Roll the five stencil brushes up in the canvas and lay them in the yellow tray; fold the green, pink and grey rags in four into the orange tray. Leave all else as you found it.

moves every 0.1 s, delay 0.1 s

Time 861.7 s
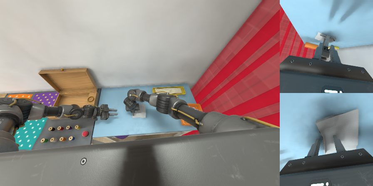C557 R490712332510599511599489507044e538618305 L455690320575563522472500596024e371596284 E495557

hold
R501500500500500500496
R502502500
R503503500
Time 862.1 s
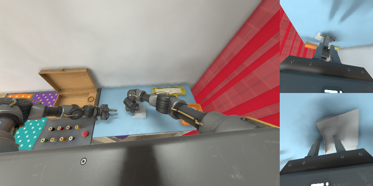C557 R490712332510599511599489506041e538618305 L455690320575563522472500596024e371596284 E495557

R503504500
R502505500
R501504500
R501504500
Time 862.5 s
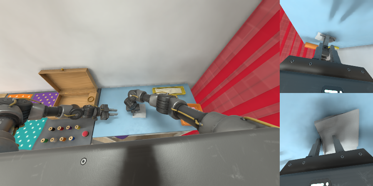C557 R491714333510599511599489507039e538619305 L455690320575563522472500596024e371596284 E495557

R501503500
hold
hold
R501502500
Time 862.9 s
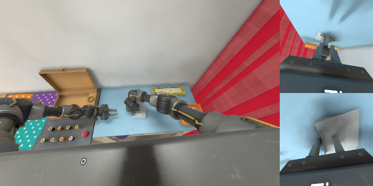C557 R491714333509599511599490507039e539619305 L455690320575563522472500596024e371596284 E495557

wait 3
R500502500500500500500
R500503500499500502500
R500503500498500503500
hold
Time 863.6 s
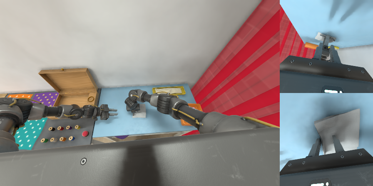C557 R491714333507599510599492507039e540619306 L455690320575563522472500596024e371596284 E495557

hold
hold
hold
hold
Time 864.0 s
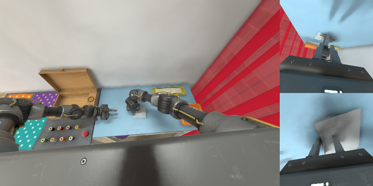C557 R491714333506599509600493507039e540619306 L455690320575563522472500596024e371596284 E495557

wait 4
R501503500500499500496
R502503500499499499500
R503502500499500499492
R504502500499500498500
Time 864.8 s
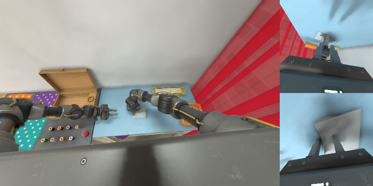C557 R491714333506599509599493508040e540619306 L455690320575563522472500596024e371596284 E495557

R504502500499500498493
R505503500498500498500
R505503500499500498496
R505502500
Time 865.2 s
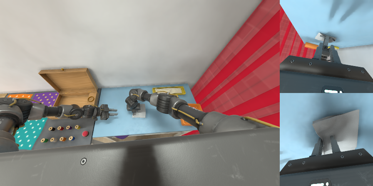C557 R492714333508599506599492508026e539618306 L456690320575563522472500596024e372596284 E495557

R505502500500500498495
R506503500500500498500
R505503500500500497495
R505502500500501497500
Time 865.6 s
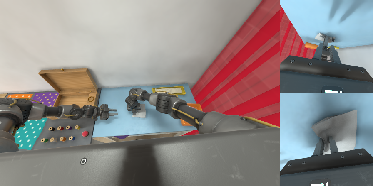C557 R493714333510599506599490508019e538618306 L455690320575563522472500596024e371596284 E495557

R504502500500501497497
R505503500501500497500
R505502500501500497494
R506502500500500498494
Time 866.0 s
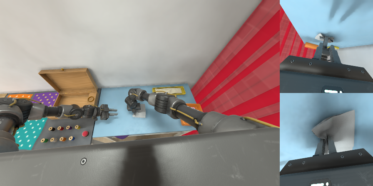C557 R494714333513599507599486507013e536617305 L456690320575563522472500596024e372596284 E495557

R504502501500500499495
R503502501500500499495
R503503500500500499495
hold
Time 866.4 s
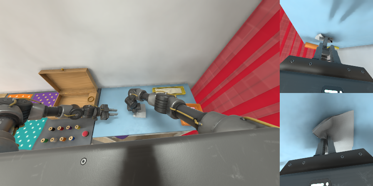C557 R494714333515599507599485507009e536617305 L455690320575563522472500596024e371596284 E495557

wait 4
R503501500
R503500500500500500500
R502496500
R502492500
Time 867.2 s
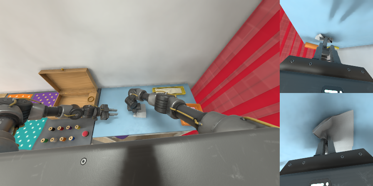C557 R495714333515599507599484507009e536617306 L456690320575563522472500596024e372596284 E495557

R502488501500499501500
R503487500
R504487500
R504487500501499500500
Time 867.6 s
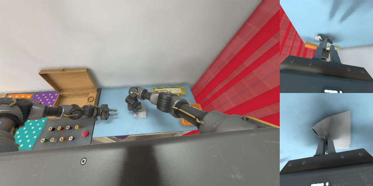C557 R496709333514599507599485508009e540617307 L455690320575563522472500596024e371596284 E495557

R504487500
R503489499
R503493499500500500500
hold
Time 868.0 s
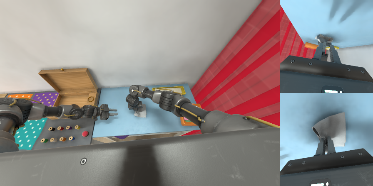C557 R497704333514599508599486509009e544617309 L455690320575563522472500596024e371596284 E495557

R501499500
hold
hold
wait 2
R501504500500501500500
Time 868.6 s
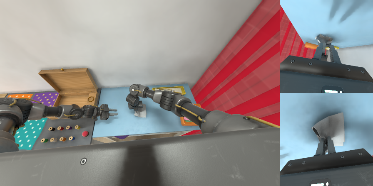C557 R498703333514599508599486509009e544617309 L455690320575563522472500596024e371596284 E495557

R502509500500502500500
R502511500
R500511501
R499512500
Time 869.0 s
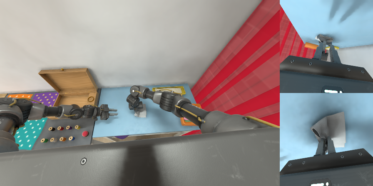C557 R498707333514599508599485507009e544618308 L455690320575563522472500596024e371596284 E495557

R499512500499500501500
R499510500
R499507500499500501500
R500504500
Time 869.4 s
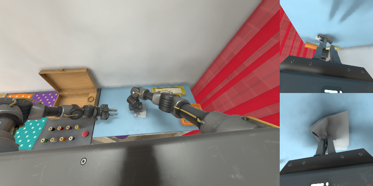C557 R498711333513599507599486507009e543619307 L455690320575563522472500596024e371596284 E495557

R500502499499500501510
R498501499500500502500
R497500500500500502521
R496500500
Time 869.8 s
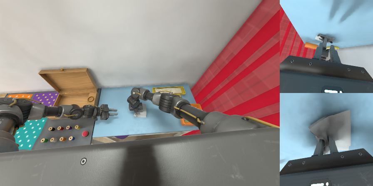C557 R497712333511599506599488507025e543619307 L455690320575563522472500596024e371596284 E495557

R495500500500500502511
R496499499500500503500
R498499499500500502510
R499499499500500502500
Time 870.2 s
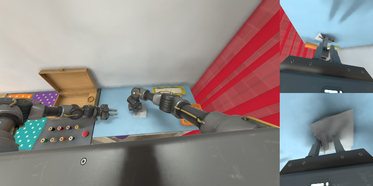C557 R496712332508599506599491507048e544619307 L456690320575563522472500596024e372596284 E495557

R499500498500499502503
R500500498500499502500
R500500499500500502500
R500501499
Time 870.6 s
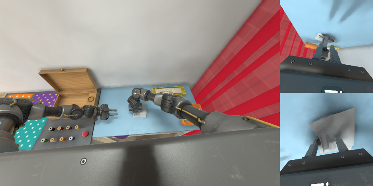C557 R495712332506600506600494508054e546620306 L455690320575563522472500596024e371596284 E495557

hold
R500501499
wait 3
R500501500
R500503500499500500500
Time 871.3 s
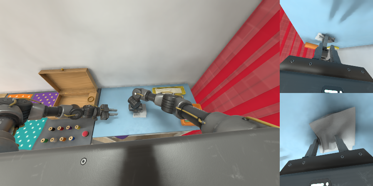C557 R495712331505600506600495508054e546621306 L455690320575563522472500596024e371596284 E495557

R500505500499500501500
R500506500499500501500
R501506500
R500505500
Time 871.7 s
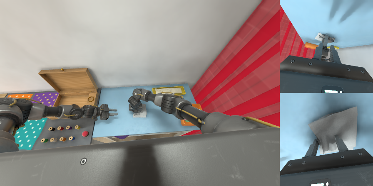C557 R495714332504600505600495508053e546621306 L455690320575563522472500596024e371596284 E495557

hold
R500504500
R500503500
hold
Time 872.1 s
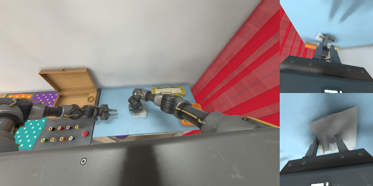C557 R495714332504600504600496508053e545621306 L455690320575563522472500596024e371596284 E495557

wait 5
R500502500
R501503500500500500495
R502503500
R503503500500500500490
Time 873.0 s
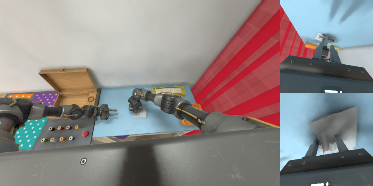C557 R495714332504600504600495508054e545621306 L455690320575563522472500596024e371596284 E495557

R503502500
R502503500500500500497
R503503500
R503503500500500499495
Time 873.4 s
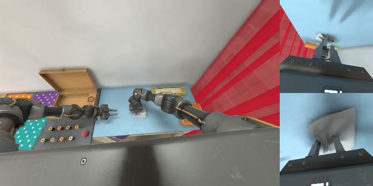C557 R496714332505600504600495508041e546621306 L455690320575563522472500596024e371596284 E495557

R503503500
R503503500500500500495
R504503500
R504503500500500499497
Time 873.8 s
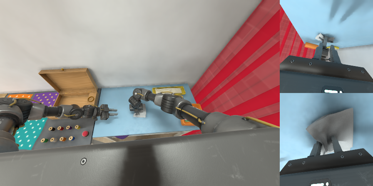C557 R497714332506600504600494508032e546621307 L455690320575563522472500596024e371596284 E495557

R504503500
R504503500500500499495
R505503500
R504503500501500499496
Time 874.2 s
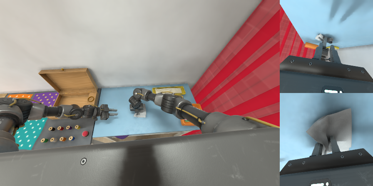C557 R498714332507600504599493508024e546621307 L456690320575563522472500596024e371596284 E495557

R504503500
R504503500500500499496
R504503500500500498500
R503503500500500498496
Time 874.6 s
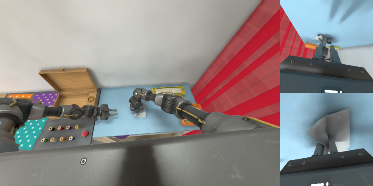C557 R499714332508600505599491508016e546621307 L455690320575563522472500596024e371596284 E495557

R504503500
R504503500500500500493
R505503500500500500493
hold
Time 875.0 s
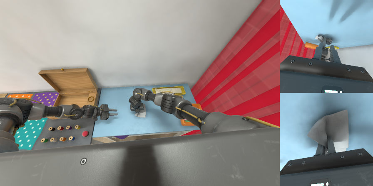C557 R499714332510599505599490508008e546620307 L456690320575563522472500596024e372596284 E495557

R504503500
hold
hold
hold
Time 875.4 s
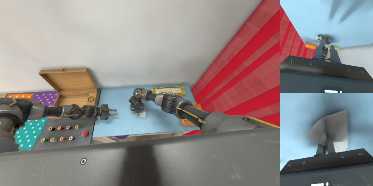C557 R500714332510599505599490508008e547621307 L456690320575563522472500596024e371596284 E495557

hold
R500500500500500500500
hold
hold
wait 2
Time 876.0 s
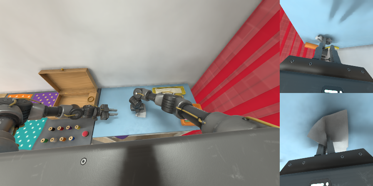C557 R500714332509599505599490508006e547621306 L455690320575563522472500596024e371596284 E495557

R500500500
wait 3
R500500500500500500503
hold
R500500500500500500495
R500500500500500500495
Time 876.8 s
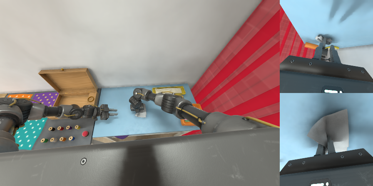C557 R500714332510599505599490508009e546621306 L455690320575563522472500596024e371596284 E495557

R501500500500500500495
R501500500500500500495
hold
hold
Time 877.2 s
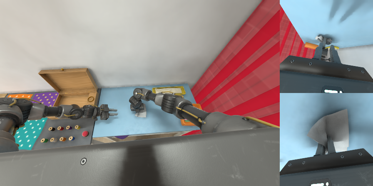C557 R500714332510599505599490508009e547621306 L455690320575563522472500596024e371596284 E495557

hold
hold
hold
hold
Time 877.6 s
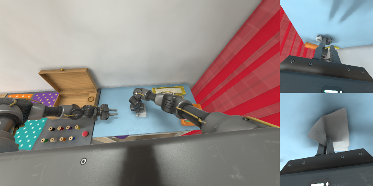C557 R500714332510599505599490508005e547621306 L455690320575563522472500596024e371596284 E495557

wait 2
R501501500
R502501500
R502498500
R501494500501500499500
R500490500
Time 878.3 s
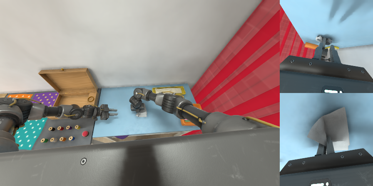C557 R500713332510599505599490508005e547621307 L455690320575563522472500596024e371596284 E495557

R500488499501500500500
R500487499501500500500
R501487499
R502488500501499500500
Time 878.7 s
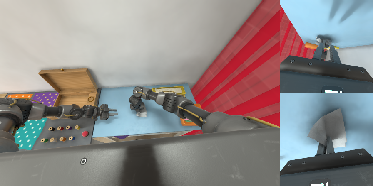C557 R500708332510599507599489508005e549620307 L455690320575563522472500596024e371596284 E495557

R502490500
R502494499
R501496499
hold
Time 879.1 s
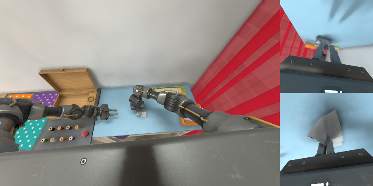C557 R501704332510599508599489508005e551620308 L455690320575563522472500596024e371596284 E495557

hold
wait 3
R501498500
R505495499501499500500
R508492499
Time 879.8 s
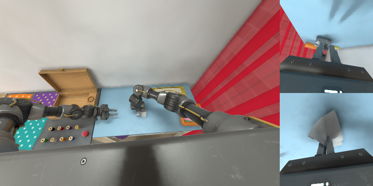C557 R501704331510599507599489508005e551620308 L455690320575563522472500596024e371596284 E495557

R511488498500498500500e511494508
R513485498500497499500e513481520
R516483497500497499500e514473526
R518483496500498499500e515472524
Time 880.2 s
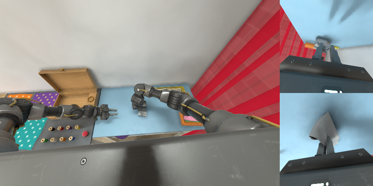C557 R505699331510599509599489511005e556617312 L455690320575563522472500596024e371596284 E495557

R518483496500497499500e515474520
R518483496500497499500e514477517
R519484497500497499500e514478515
R520486497499496498500e513480513
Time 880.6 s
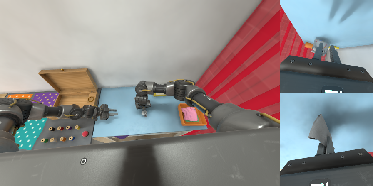C557 R513692329511599511598488515005e562607321 L455690320575563522472500596024e371596284 E495557

R521487498499496498500e514481511
R521488497500496498500e514483510
R521488498500496498500e513482509
R521488498500496497500e511480510
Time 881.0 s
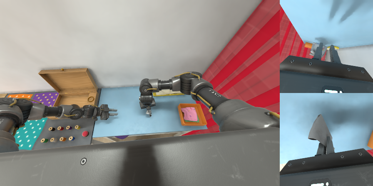C557 R521686328512599512597486521005e569599325 L455690320575563522472500596024e371596284 E495557

R521488498500496498500e511477510
R522488497500495498500e511477509
R522488498499495498500e511477508
R521488498499496497500e509476508
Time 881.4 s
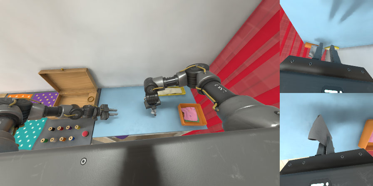C557 R530681328514598513595482527005e574589329 L455690320575563522472500596024e371596284 E495557

R522489498500496497500e508477507
R522489498500496498500e508478505
R523492497500497498500e507477505
R523494498500498497500e507481504
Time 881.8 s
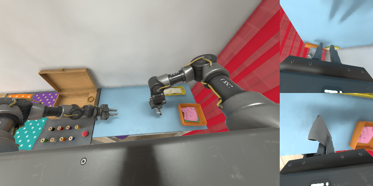C557 R539676327517598514592479533005e578580332 L455690320575563522472500596024e371596284 E495557

R524495498501498497500e510487502
R524496498501499497500
R525496497501499497500
R525496498501499497500
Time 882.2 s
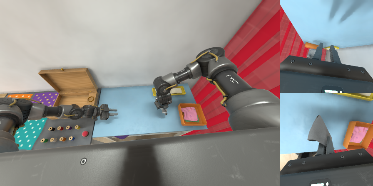C557 R549674326520597515591475535005e582574333 L455690320575563522472500596024e371596284 E495557

R525497498501499497500
R523498498501499497500
R514498499
R505499499
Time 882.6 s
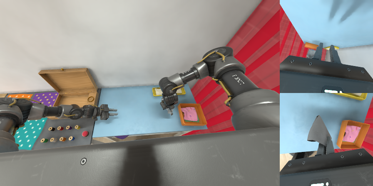C557 R559673325524596517589471535005e589573332 L455690320575563522472500596024e371596284 E495557

hold
hold
R500500500
R502500500
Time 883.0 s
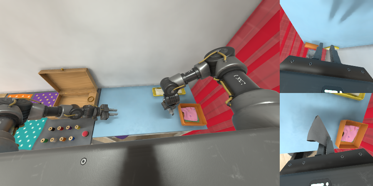C557 R561673325525595517589471536005e590573332 L455690320575563522472500596024e371596284 E495557

R509499499500500499500
R518497498501499498500
R523497498501499497500
R525497498501499497500e513494497
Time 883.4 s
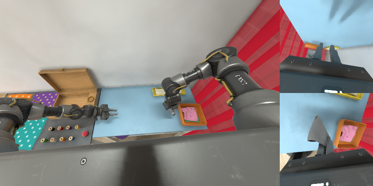C557 R564672324526595518588469536005e592572331 L455690320575563522472500596024e371596284 E495557

R525497498501499497500
R525496498502499497500
R525497498501500497500
R524498498501500497500
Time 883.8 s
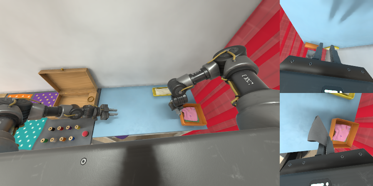C557 R575671324529593520586465536005e599570330 L455690320575563522472500596024e371596284 E495557

R524499498501501497500
R525499498502502497500
R525500498502502497500
R525501498501502497500
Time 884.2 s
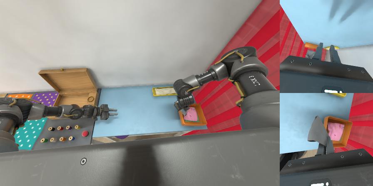C557 R585670323534592521585461534005e606570327 L455690320575563522472500596024e371595284 E495557

R525501498501502497500
R525501498501503497500e515497493
R525501498502503497500
R524500499502503497500
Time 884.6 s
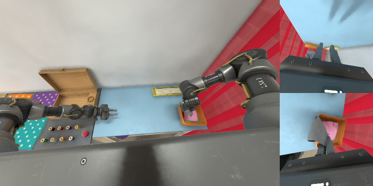C557 R596671322538590521585457531005e613569323 L455690320575563522472500596024e371596284 E495557

R524500498501502497500
R524501498501503497500
R525502498502504497500
R525502499502504497500
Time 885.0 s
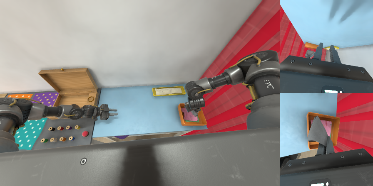C557 R606671322543588522584453527005e620569319 L455690320575563522472500596024e371596284 E495557

R525502500502505497500
R524503500501506497500
R524504500501507497500e507499494
R523505500502508497500e505501495
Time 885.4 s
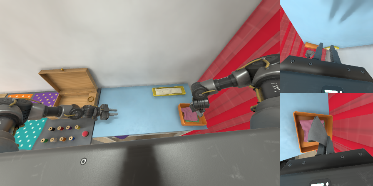C557 R617672322548585520584449519005e626569315 L455690320575563522472500596024e371596284 E495557

R519508500502508497500e506507494
R515510500501508496500e505514494
R511510500500507497500
R507510500500506497500
